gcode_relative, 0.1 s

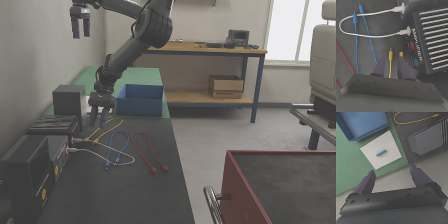R 515 3 375, 0 0 -100, 0 100 0, 94. L 314 309 72, 5 49 -87, 99 -12 -1, 33. Base. Camera -149 1301 511, 17 -93 -33, -98 -20 4

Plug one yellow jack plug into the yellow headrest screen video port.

T2 G91 G1 X0.0 Y-5.6 Z-2.7 A-0.3 B-0.1 C1.8 S33.5
